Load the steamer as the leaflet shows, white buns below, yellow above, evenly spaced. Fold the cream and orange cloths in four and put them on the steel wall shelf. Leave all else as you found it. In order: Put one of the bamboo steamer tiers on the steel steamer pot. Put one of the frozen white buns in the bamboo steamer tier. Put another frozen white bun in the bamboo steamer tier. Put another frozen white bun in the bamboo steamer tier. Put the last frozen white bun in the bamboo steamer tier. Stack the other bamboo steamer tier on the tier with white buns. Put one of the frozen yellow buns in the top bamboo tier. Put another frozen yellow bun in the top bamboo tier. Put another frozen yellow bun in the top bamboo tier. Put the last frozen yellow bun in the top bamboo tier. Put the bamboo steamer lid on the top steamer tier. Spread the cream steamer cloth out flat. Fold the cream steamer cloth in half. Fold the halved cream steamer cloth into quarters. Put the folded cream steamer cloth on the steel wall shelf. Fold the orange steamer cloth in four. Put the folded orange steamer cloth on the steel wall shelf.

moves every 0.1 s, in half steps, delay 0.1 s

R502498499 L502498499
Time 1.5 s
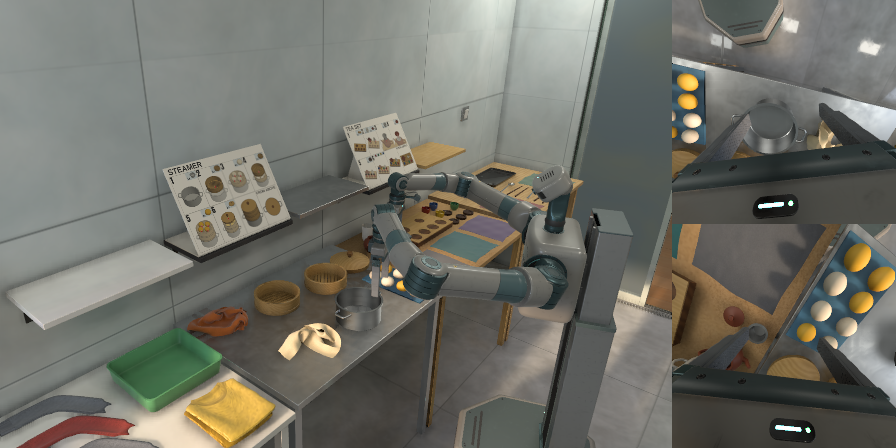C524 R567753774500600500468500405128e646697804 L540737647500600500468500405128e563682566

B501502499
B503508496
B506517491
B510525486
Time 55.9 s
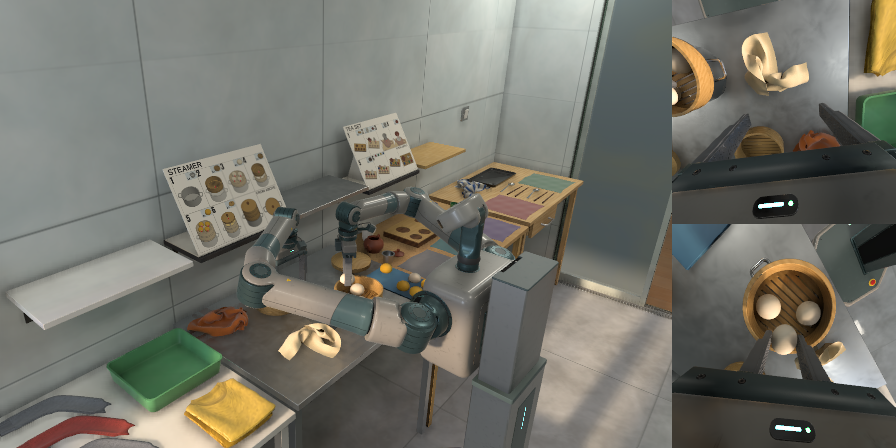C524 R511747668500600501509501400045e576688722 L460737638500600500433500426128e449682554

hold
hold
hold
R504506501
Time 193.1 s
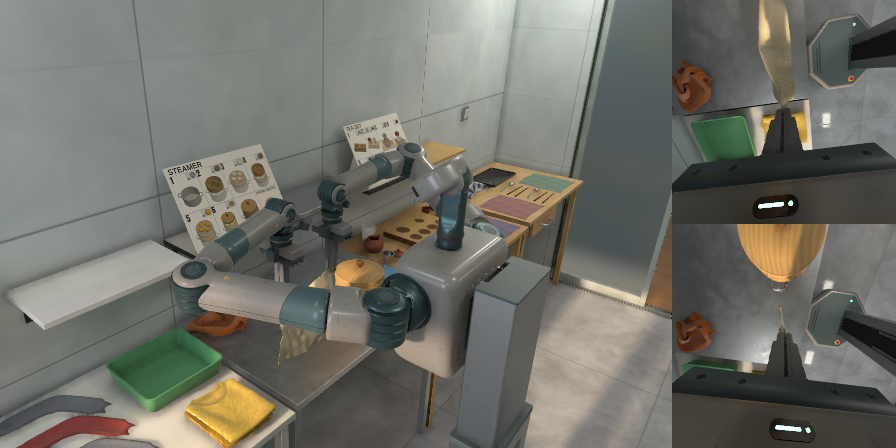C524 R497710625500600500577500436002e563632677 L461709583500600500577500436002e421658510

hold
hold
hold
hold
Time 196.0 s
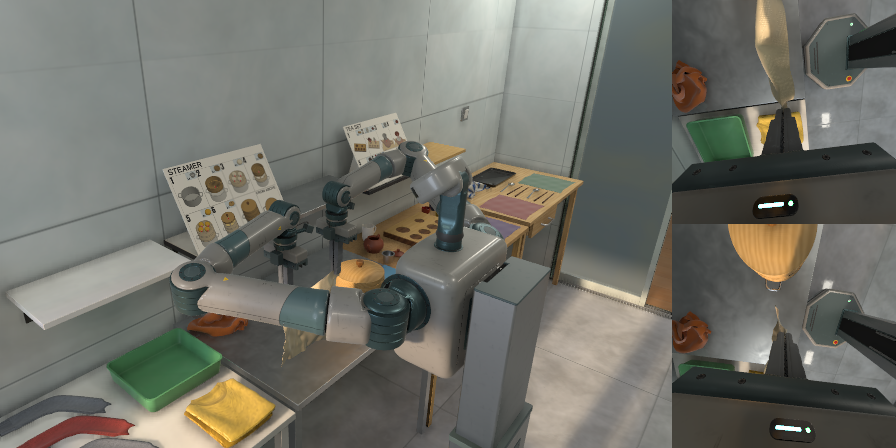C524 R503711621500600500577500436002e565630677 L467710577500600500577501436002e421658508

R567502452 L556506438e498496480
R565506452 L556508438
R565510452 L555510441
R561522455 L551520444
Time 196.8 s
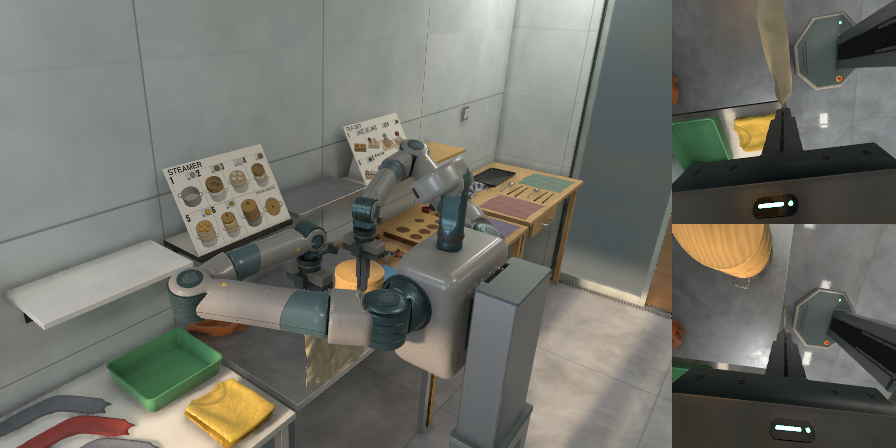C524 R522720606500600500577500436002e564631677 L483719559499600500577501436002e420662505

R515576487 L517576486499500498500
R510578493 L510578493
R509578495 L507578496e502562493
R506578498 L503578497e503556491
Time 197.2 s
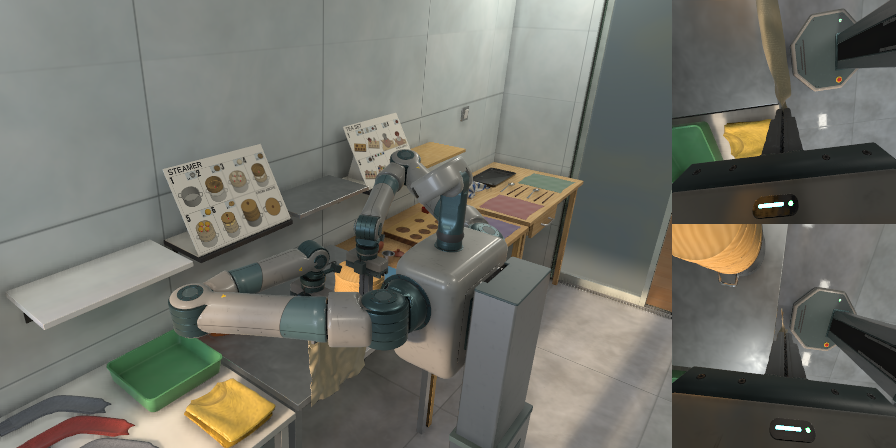C524 R524732605500600500577500436002e559638677 L485732558500600500577500436002e420670505

R502576499 L504576499
R500570500 L502572499
R498562501 L500564500
R498550501 L500550500
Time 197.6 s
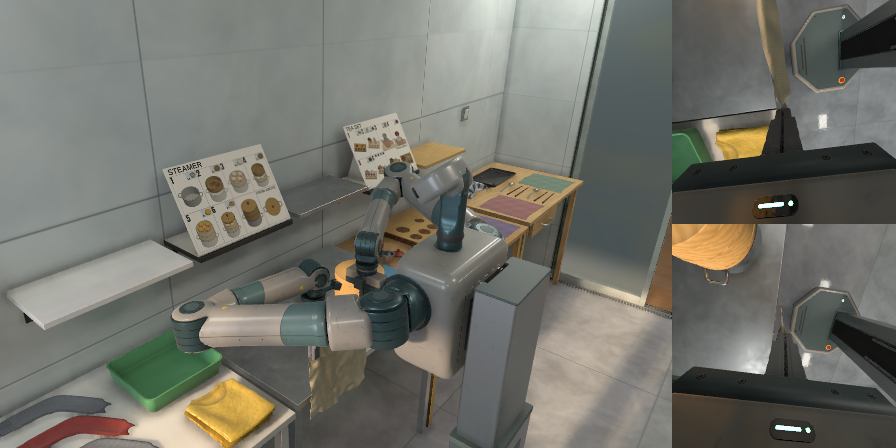C524 R524746605501600500576499436002e555652678 L485747558500600500577500436002e421682503

R500538500 L500538500
R502522499 L502522499
hold
L502500499
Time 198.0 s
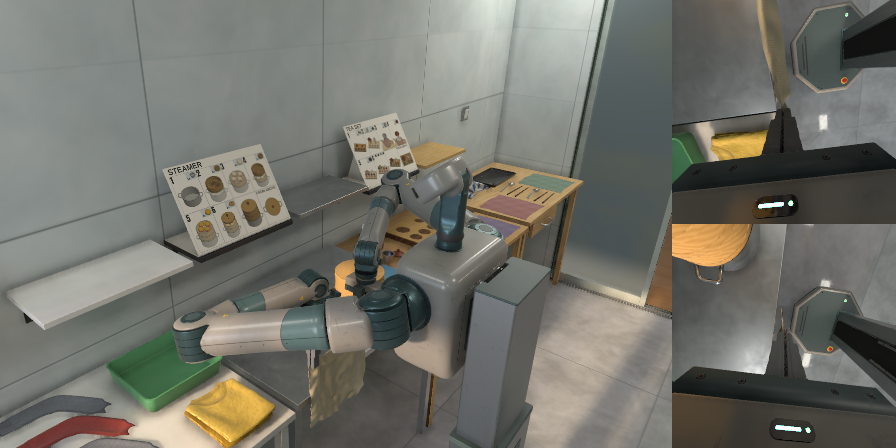C524 R524752605500600500577500436002e554656678 L485752558500600500577500436002e421686502

hold
hold
hold
R494504506e503498501 L494504506
R483512514e503500501 L486512515
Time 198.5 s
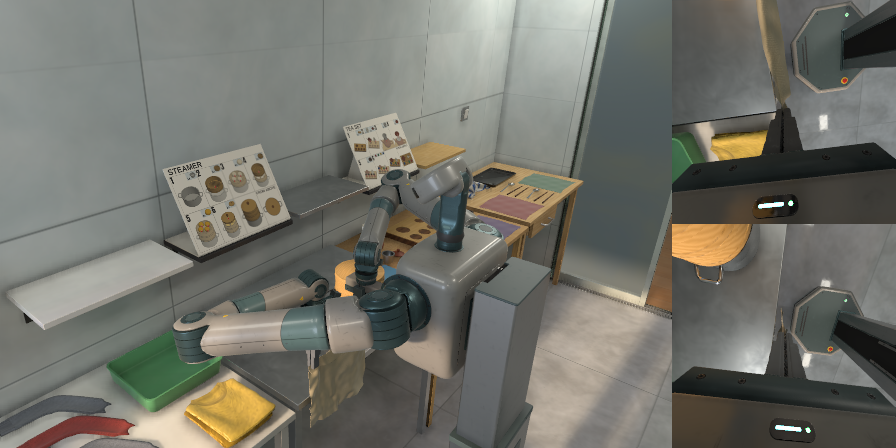C524 R524752605500600500577500436002e554656678 L484752558500600500577500436002e421686502

R472522526 L474522525
R464528532 L464528532
R461530535 L459530536
R459532536 L459530536
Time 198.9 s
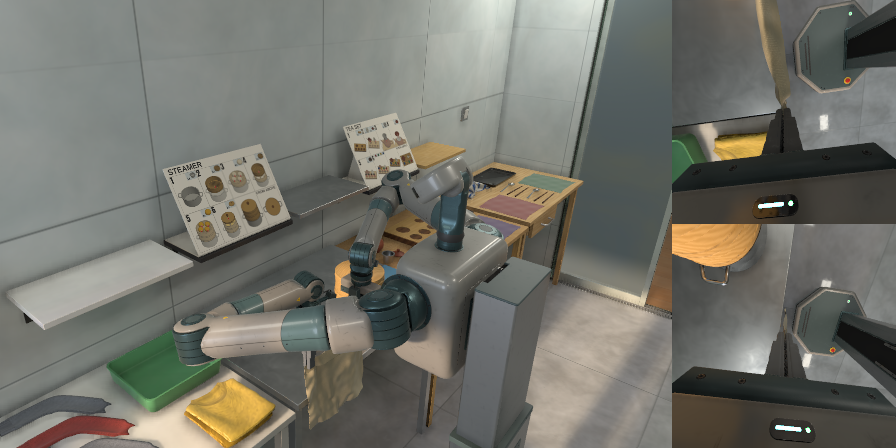C524 R519756609501600500577499436002e555658679 L479756562500600500577500436002e422688501

R459532536 L459530536
R458530539 L457530537
R456526539 L457528537501500502500
R456524539 L456524539
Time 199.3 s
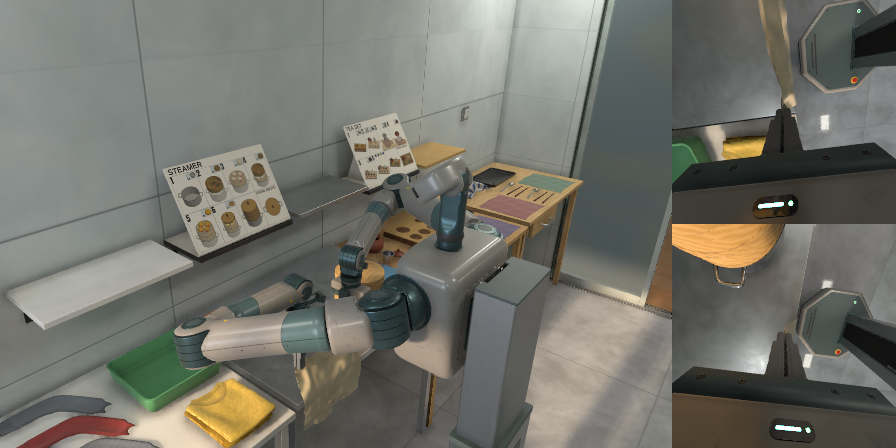C524 R512761615501600500577499436002e556661680 L473761568501600500577499436002e422690501

R454522540 L456522539e502502514
R454518540 L454518540e500496515
R452516540 L452516540
R452514540 L452512540
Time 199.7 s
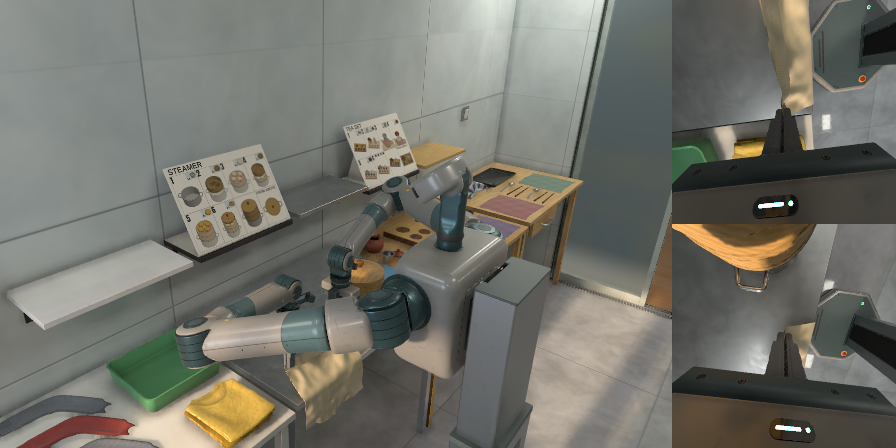C524 R504765622501600500577499436002e556663680 L465765575500600499577499436002e422690503

R451512538e485504492 L452512540
R452512540 L452510540
R452510540 L452512540
R452512540 L452512540
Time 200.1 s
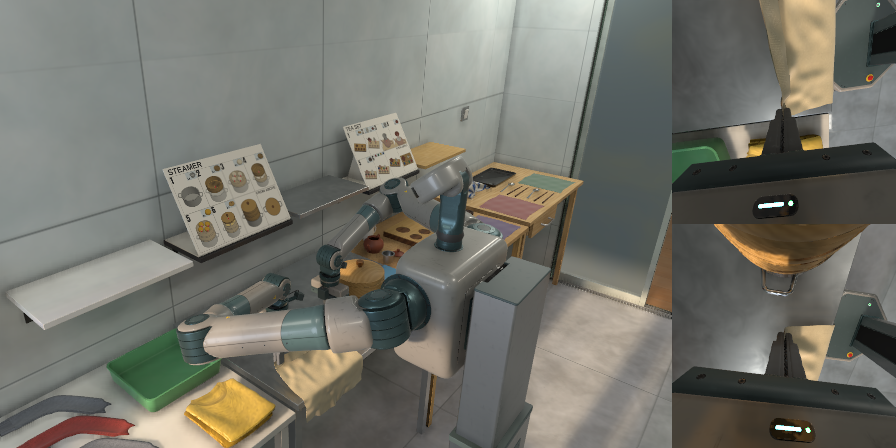C524 R495768630501600500577499436002e554664679 L456768583500600499577499436002e423690506

R452514540 L452514540
R452514540 L452514540
R452516540 L452516540
R453518538 L452518540
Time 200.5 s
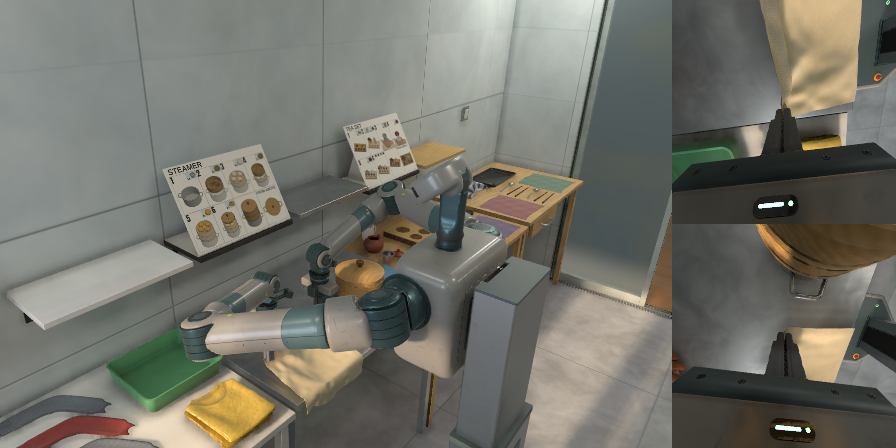C524 R485771638501600500576499436002e551667677 L446771591500600499577499436002e424691511

R453520538 L454520540
R454522540e476520484 L455520537
R454522540 L455522537
R453522538 L455522537
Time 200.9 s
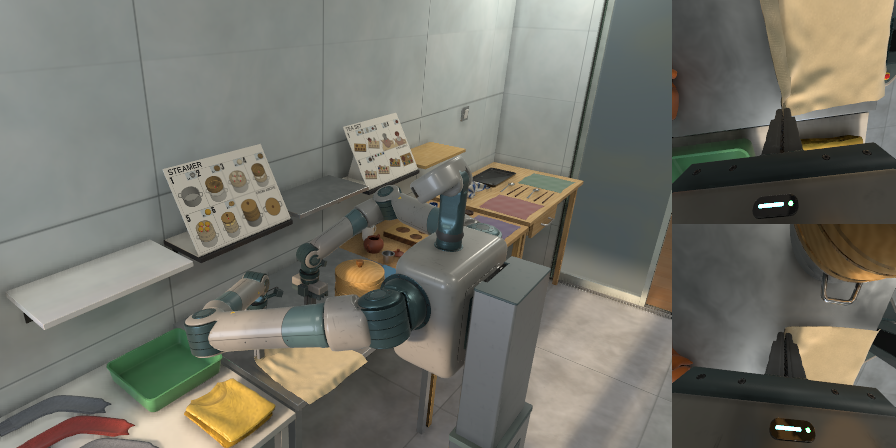C524 R477775645501600499577499436002e547671675 L438775598500600499577499436002e425692516

R453522538 L453522538
R455522537 L453520538
R459520536 L457520537
R464516532 L464518532
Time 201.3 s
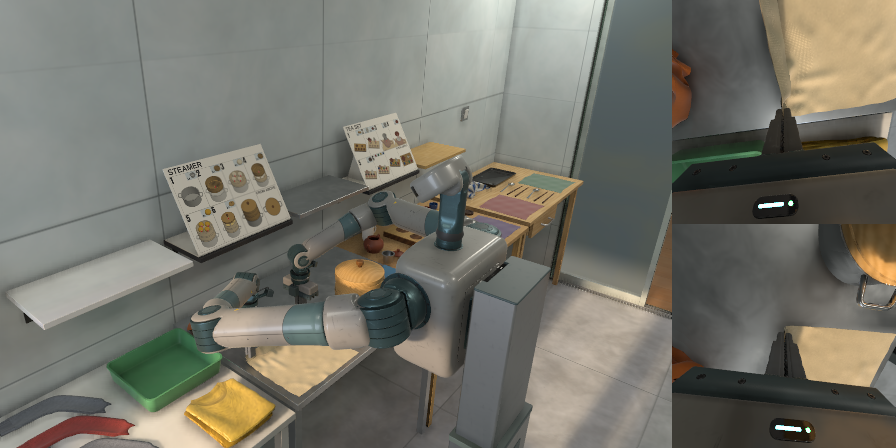C524 R469779651501600499577499436002e543675672 L430778604501600499577499436002e427694521

R472514524 L472514524
R478508517 L478508517
R488504510
L495500504
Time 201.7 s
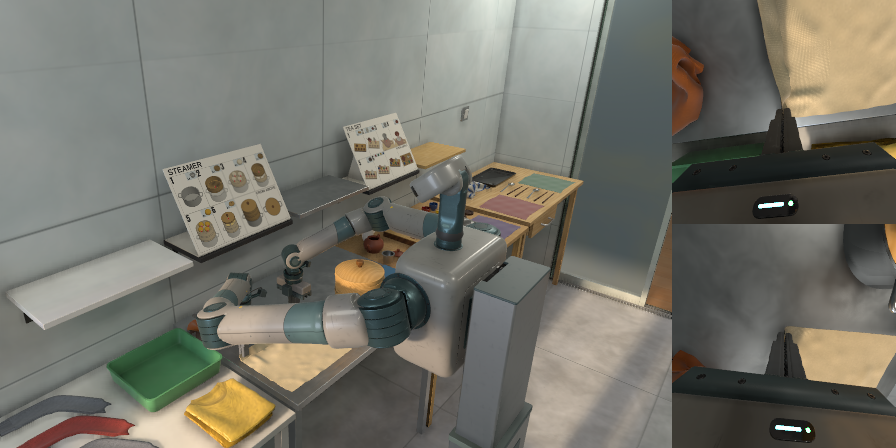C524 R464782656501600499576499436002e540678669 L424782609500600499577499436002e429695526

hold
hold
R502498499501500502500
hold
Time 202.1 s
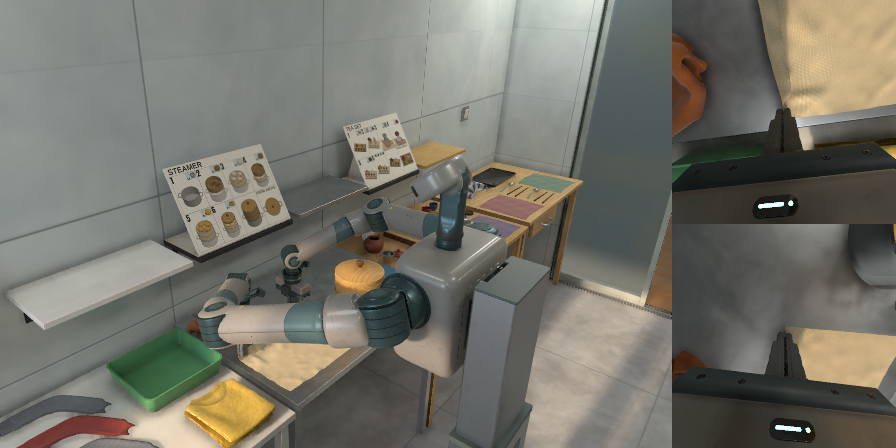C524 R463782657500600500577500436002e540679669 L424782610500600500577500436002e429695526

hold
hold
R506490494502500499500 L507490496
R513482489503498497500e493484498 L513480489
R522470485507498496500 L520468483
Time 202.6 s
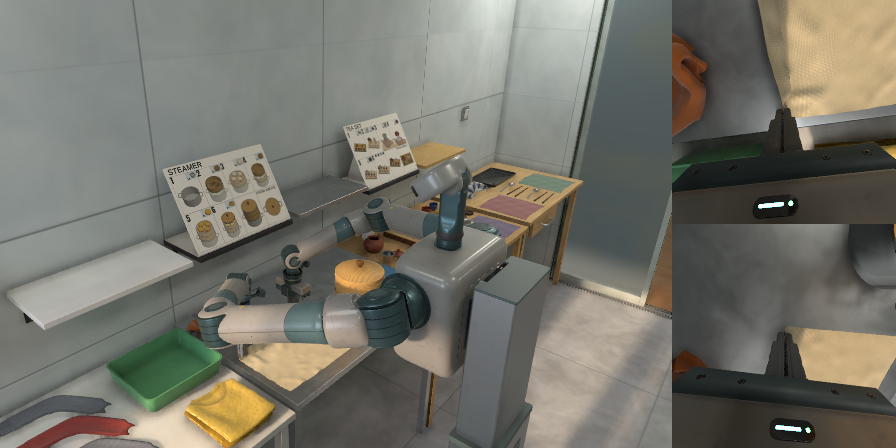C524 R463781656500600500577500436002e540677669 L424781609500600500577500436002e429695526

R529462478508500493500 L526462477
R532458475508500493500 L530460474
R534458475506500494500 L534460475
R536462474506500494500 L533462473
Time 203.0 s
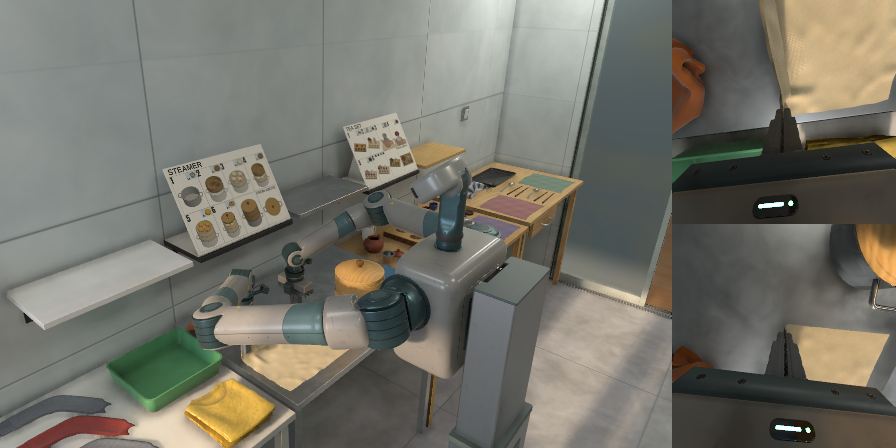C524 R468775653503600505577501436002e540671670 L428775606500600500577501436002e426692521

R536462476508500491500 L533462473
R538464473508500491500 L535464472
R540464473508500491500e492466494 L537466470e494492489
R541468470508500493500 L538470469e492484482
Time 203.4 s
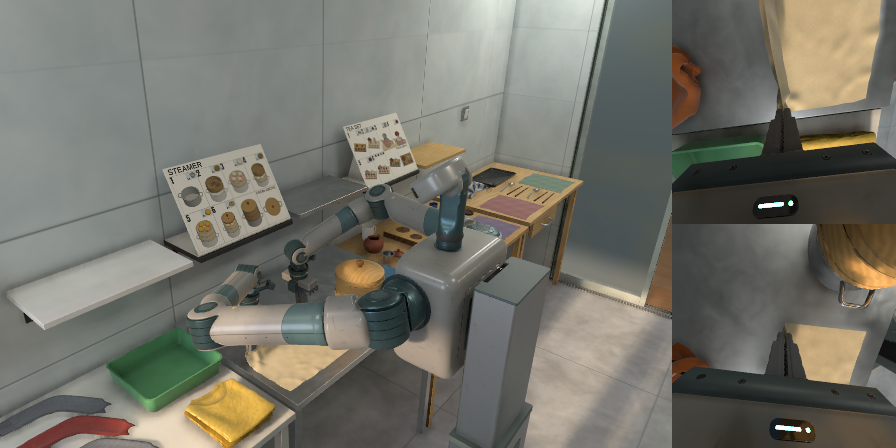C524 R473770649507599509577500436002e541667671 L433770602499600500577501436002e425690517

R543472470508500493500 L540472468
R544480467508500493500 L542478468
R544488467506500492500 L544486467
R544498467505500494500 L544496465
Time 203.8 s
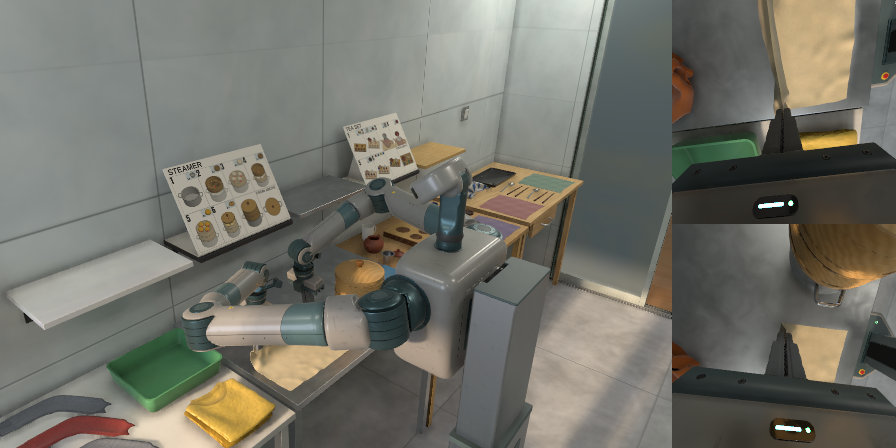C524 R480765644511598514577501436002e540661670 L440765596499600500577501436002e423687513

R544508467 L544506465
R544516467 L542516468
R542522468 L540522468
R541528470e497514499 L538526469
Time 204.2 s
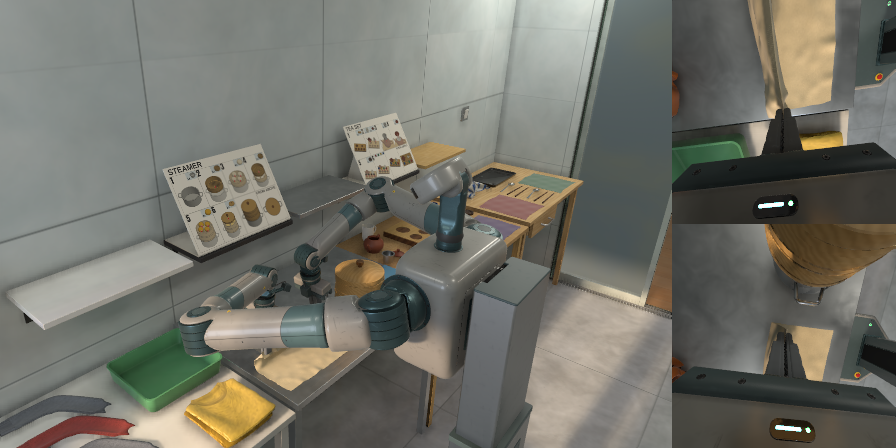C524 R487766638513598516577501436002e541660670 L447766590500600500577500436002e423688510

R539530471499500498500 L538528469
R537532471 L537532471
R535532472 L535532472
R536534474 L533534473
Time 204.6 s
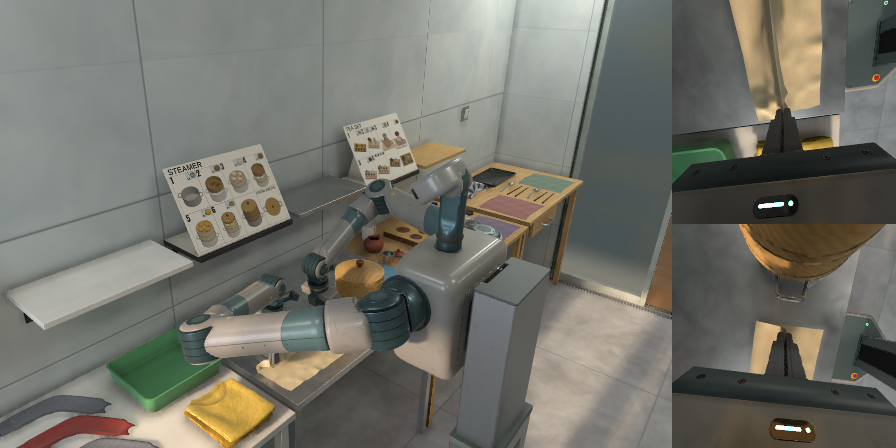C524 R494771633513598516577500436002e540663670 L453771585500600500577500436002e423692507

R536534474 L534534475
R533534477 L531534478
R527530479 L527532479
R522524483 L520526483
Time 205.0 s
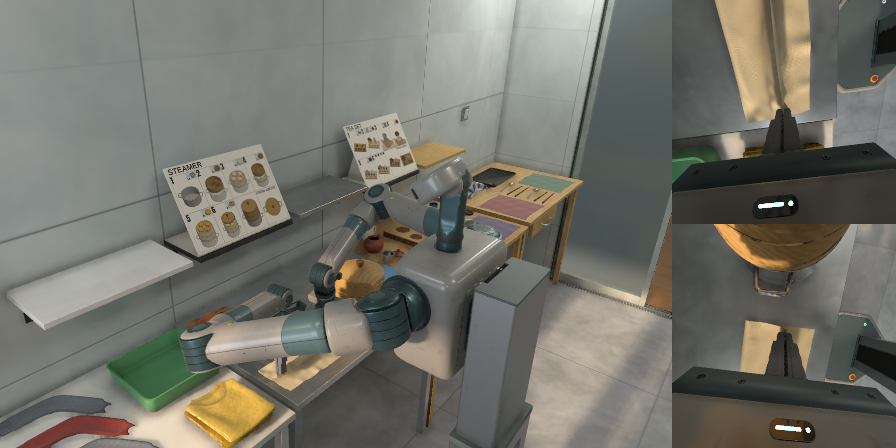C524 R500777629514598516577500436002e540667670 L459777581500600500577500436002e424697505

R519518486 L515518487
L510510493
R508504498
hold
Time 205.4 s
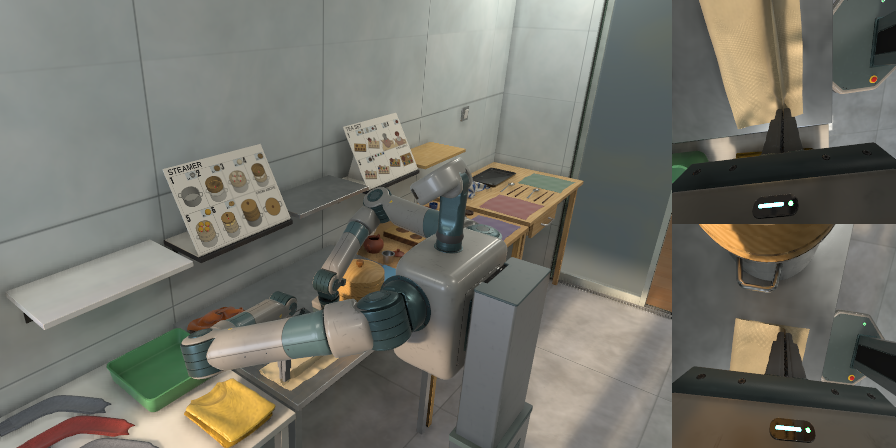C524 R503781626514598516577500436002e540670670 L461781578500600500577500436002e425699504

hold
hold
hold
R502498499501500502540 L502498499500500500540
R502498499501500502540 L502498499500500500540
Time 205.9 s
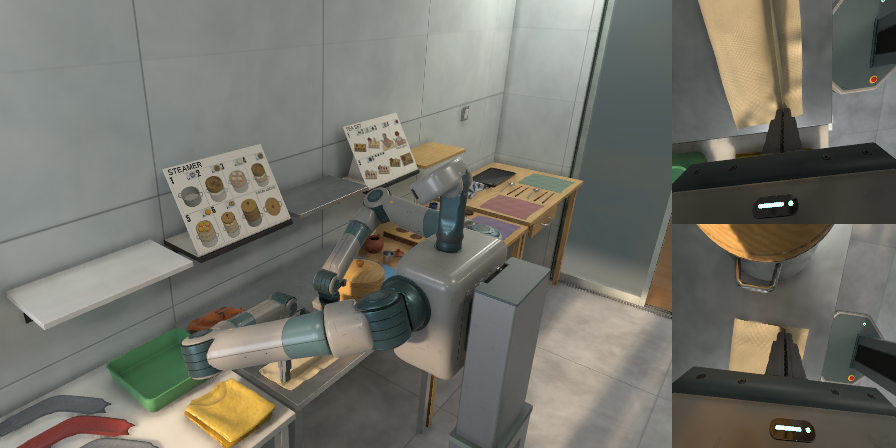C524 R503781626514598516577500436002e540671670 L462781578500600500577500436002e425699504

R502498499500500500540 L502498499500500500540
R502498499500500500512 L502498499500500500512
hold
hold
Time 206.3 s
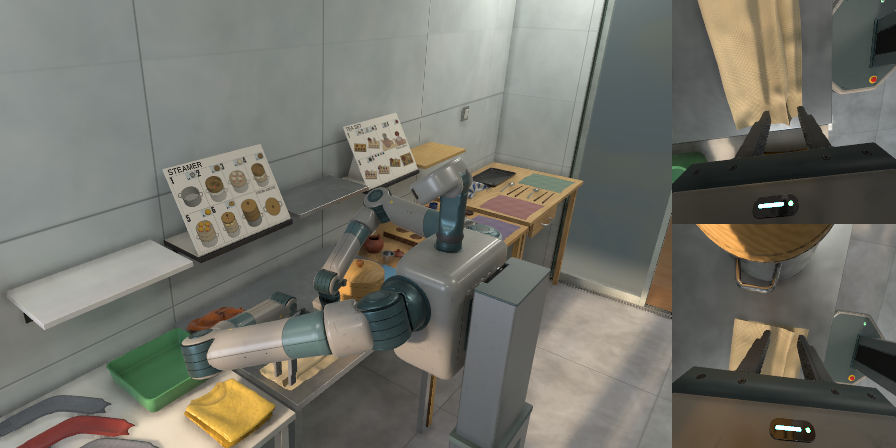C524 R503781626513598516577500436050e540671670 L462781578500600500577500436050e425699504

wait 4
R502480499 L502478499
R502460499 L502460499
R502444499 L502444499
R502444499 L504446499e492468502
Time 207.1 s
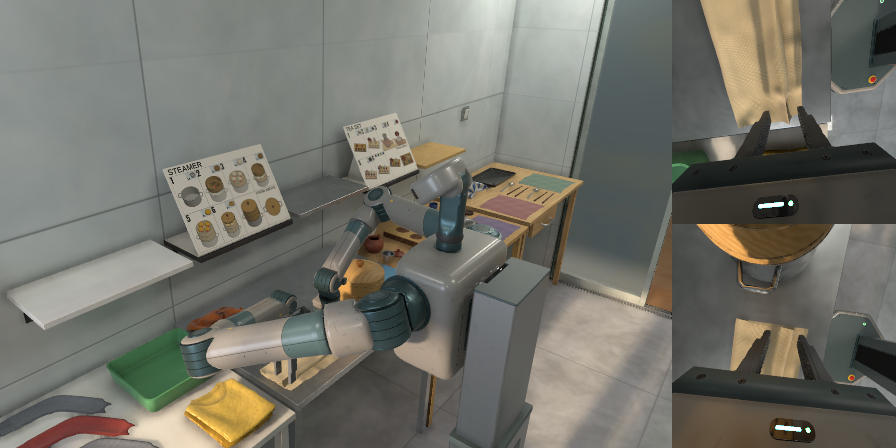C524 R503779626513598516577500436050e541669671 L461779578500600500577500436050e424698503

R502462499 L502460499e495474504
R502480499 Le497484503
hold
hold
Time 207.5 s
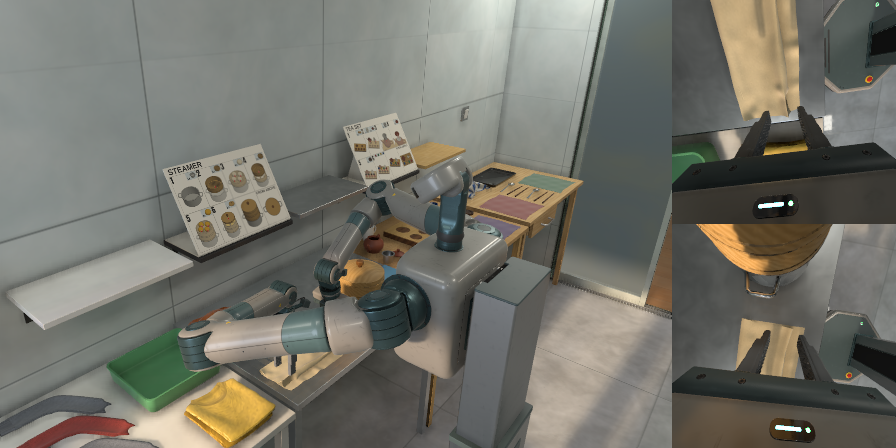C524 R503771626513598516577500436050e542664671 L462771578500600500577500436050e423693504

hold
R504508499500500500494 L504508499500500500494
R506518498 L505518496
R506532498 L506532494
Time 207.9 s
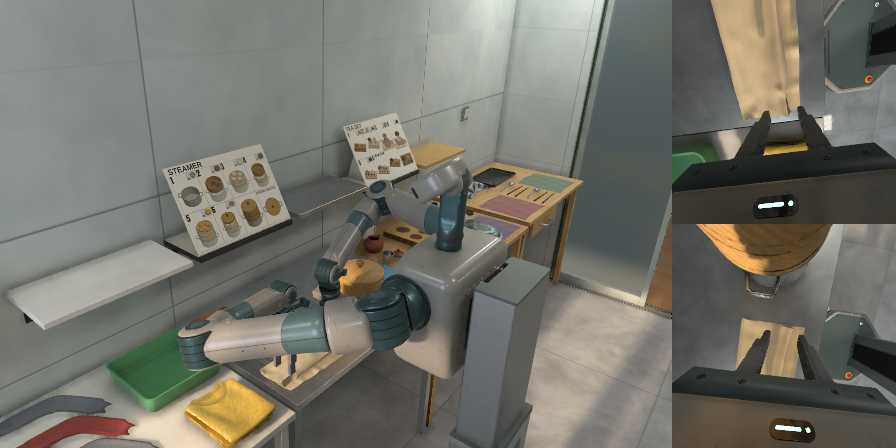C524 R503772626513598516577500436048e542664671 L461772578500600500577500436049e423693504

R507538496 L506540492
R507544496e492528494 L508548491
R507544496 L508546491
R505536496 L508538493
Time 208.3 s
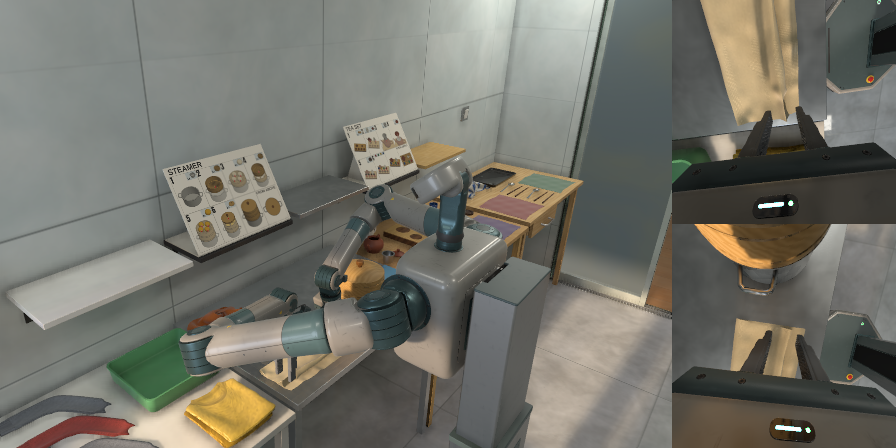C524 R504778626514598516577500436044e541668671 L462778577500600500577500436044e424697503

R505526496 L506526494
L503514497
hold
R502500499
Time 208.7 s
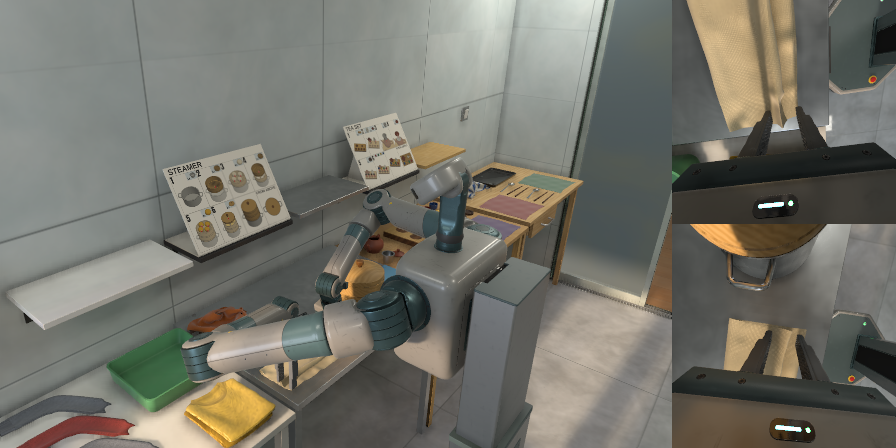C524 R504784625514598516577500436044e540672670 L463784576500600500577500436044e425701502

hold
hold
R502498499500500500497 L502498499501500502497
hold
R502498499500500500497 L502498499500500500497
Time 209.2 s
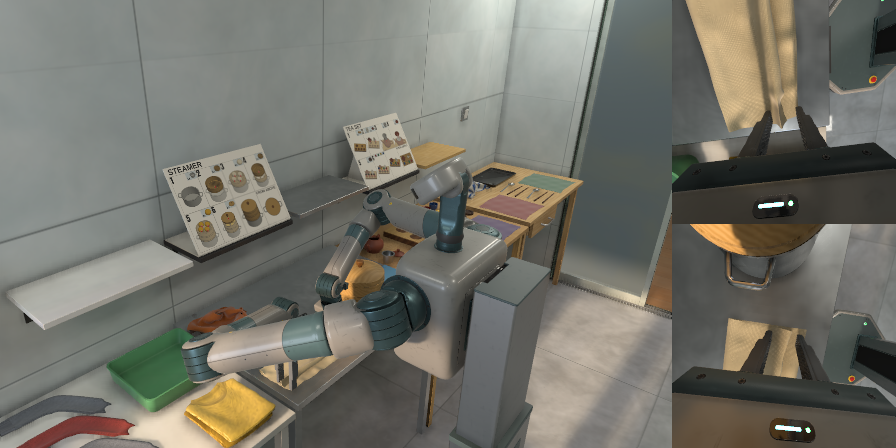C524 R504784625513598516577500436041e540672670 L463784576500600500577500436041e425701502

hold
R502498499500500500497 L502498499500500500497
hold
R502498499500500500497 L502498499500500500497
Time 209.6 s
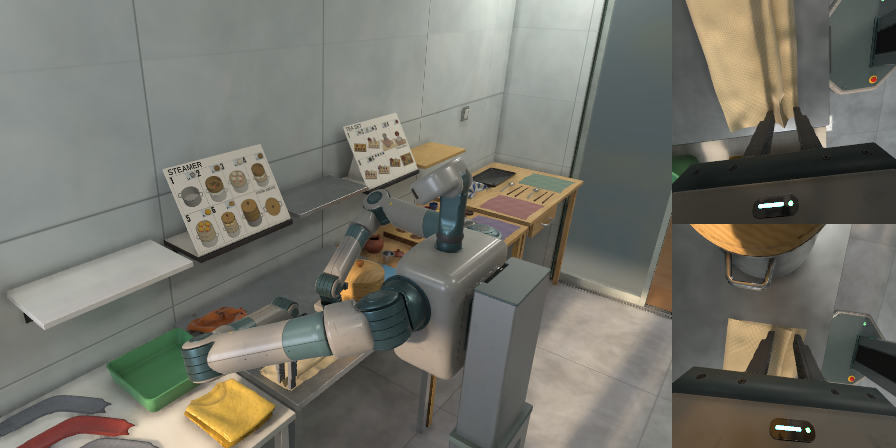C524 R504784625514598516577500436035e540672670 L463784576500600500577500436035e425701502

hold
R502498499500500500497 L502498499500500500497
hold
R502498499500500500497 L502498499500500500497
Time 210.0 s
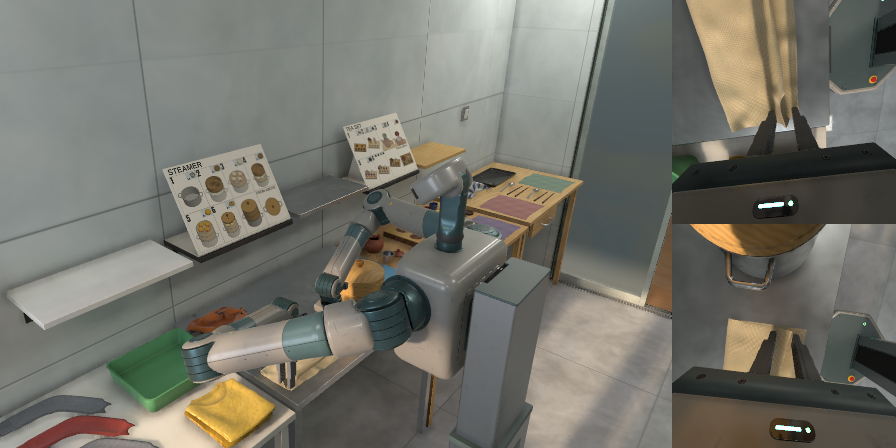C524 R504784625514598516577500436029e540672670 L463784576500600500577500436029e425701502

hold
R502498499500500500497 L502498499500500500497
hold
R502498499500500500497 L502498499501500502497
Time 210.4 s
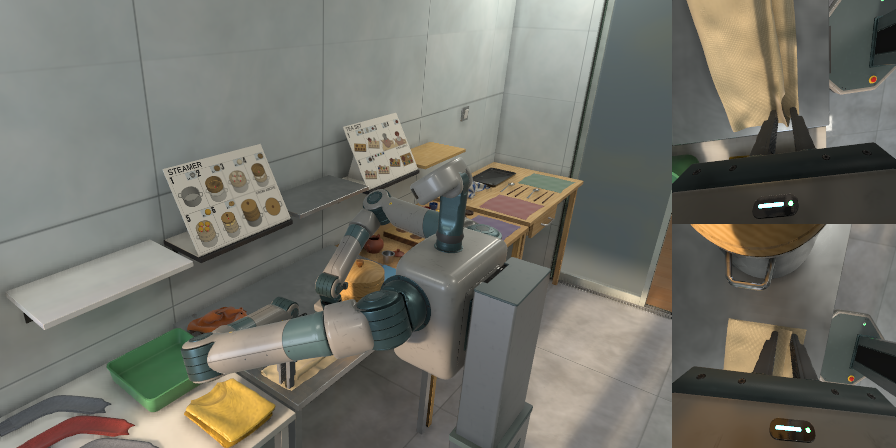C524 R504784625514598516577500436023e540672670 L463784576500600500577500436023e425701502

hold
R502500499500500500497 L502498499500500500497
hold
R502500499501500502497 L502498499500500500497
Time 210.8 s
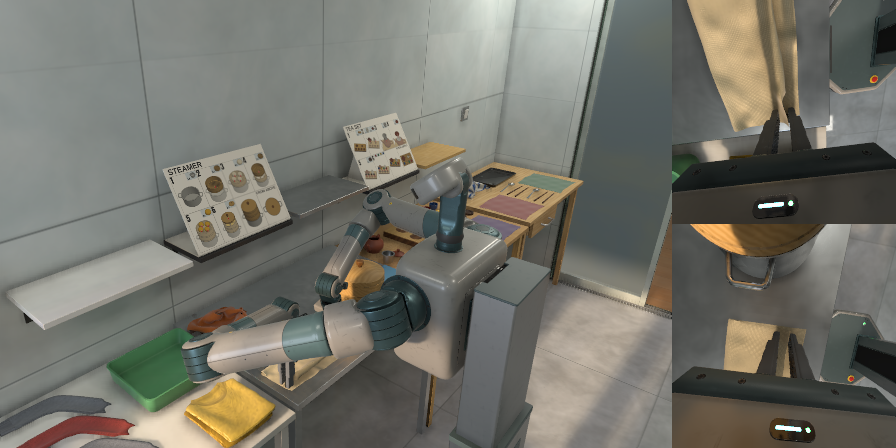C524 R504784625514598516577500436017e540672670 L463784576500600500577500436017e425701502

R502498499
R502498499500500500497 L502498499500500500497
hold
R502498499500500500497 L502498499500500500497
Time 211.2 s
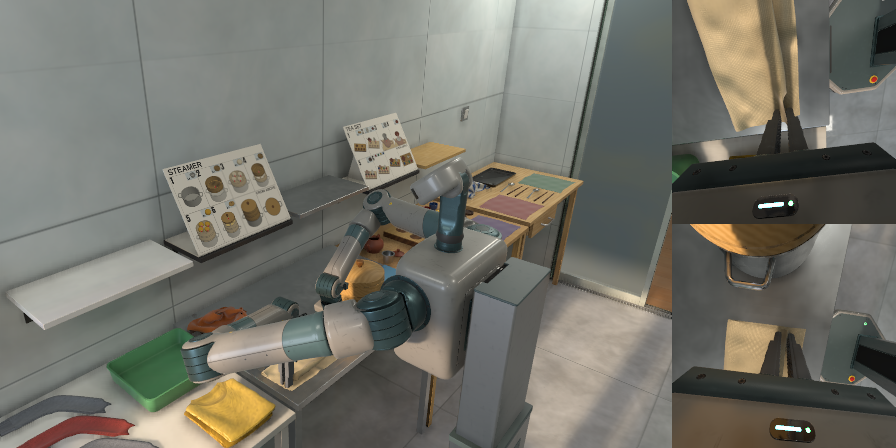C524 R504784625514598516577500436011e540672670 L463784576500600500577500436011e425701502

hold
R502498499500500500497 L502500499500500500497
hold
R502498499
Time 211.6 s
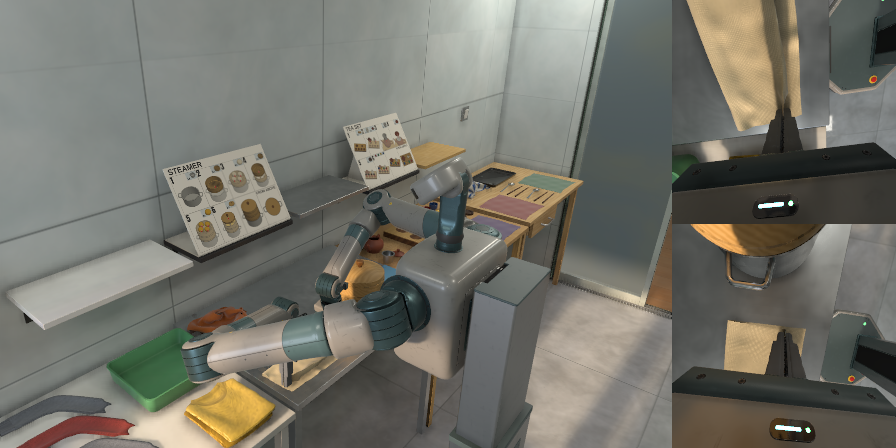C524 R504784625514598516577500436002e540672670 L463784576500600500577500436002e425701502

hold
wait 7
R501492502 L501490502
R499484503 L499482503
R497474503 L497472505
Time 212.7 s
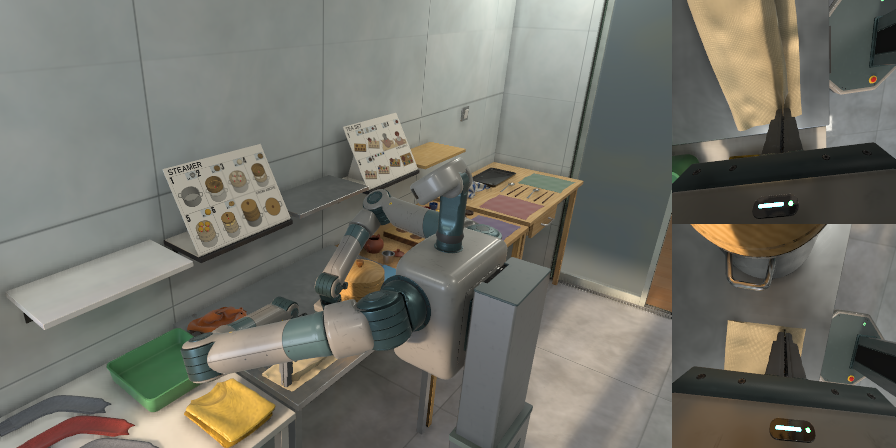C524 R504783625514598516577500436002e540672670 L463784576500600500577500436002e425701502

R495468504 L495466506
R493464504501500502500 L494460506501500502500
R494464506 L492460507
R495470504 L494466506
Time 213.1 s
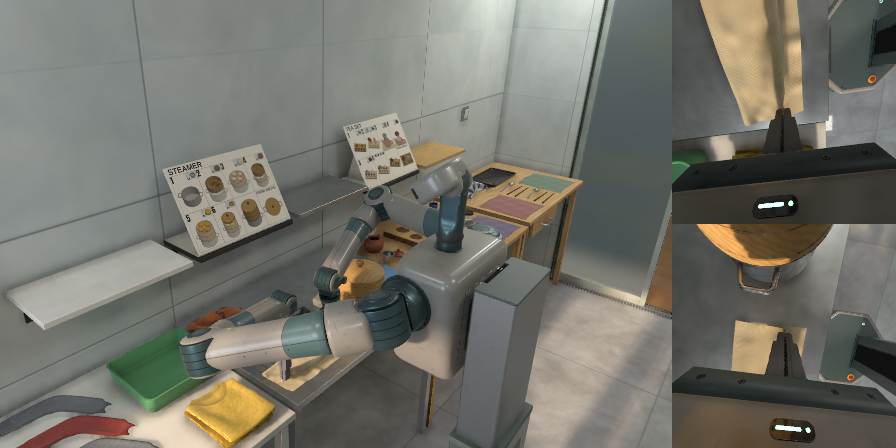C524 R503777626513598516577500436002e541668671 L461777578500600500577501436002e424697503

R497478503500502500500 L497476505
L499486503
hold
R502496499
